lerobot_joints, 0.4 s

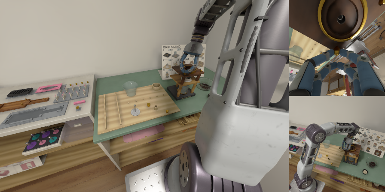R joints 32 24 90 7 85 107, 733 -228 1038, -22 27 -94, -77 -64 -1, 11, tips 19 -13 146, 18 14 146, -18 6 143, -18 -5 144. Torso joints 336. Head -18 43. Camera 315 164 1313, 70 -23 -68, -31 -95 0
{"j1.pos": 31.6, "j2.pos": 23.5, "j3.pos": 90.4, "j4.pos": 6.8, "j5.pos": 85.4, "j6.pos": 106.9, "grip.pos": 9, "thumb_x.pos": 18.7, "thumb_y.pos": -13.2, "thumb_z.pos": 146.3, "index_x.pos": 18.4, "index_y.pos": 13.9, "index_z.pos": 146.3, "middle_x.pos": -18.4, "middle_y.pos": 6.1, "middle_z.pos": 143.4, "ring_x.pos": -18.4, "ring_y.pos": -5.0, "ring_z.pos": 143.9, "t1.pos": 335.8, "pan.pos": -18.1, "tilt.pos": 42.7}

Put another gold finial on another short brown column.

{"j1.pos": 31.7, "j2.pos": 23.8, "j3.pos": 91.1, "j4.pos": 6.9, "j5.pos": 84.4, "j6.pos": 106.7, "grip.pos": 0, "thumb_x.pos": 18.6, "thumb_y.pos": 0.1, "thumb_z.pos": 140.7, "index_x.pos": 19.4, "index_y.pos": -5.1, "index_z.pos": 138.3, "middle_x.pos": -18.4, "middle_y.pos": -6.2, "middle_z.pos": 137.4, "ring_x.pos": -18.4, "ring_y.pos": 6.9, "ring_z.pos": 138.3, "t1.pos": 335.8, "pan.pos": -18.3, "tilt.pos": 42.6}
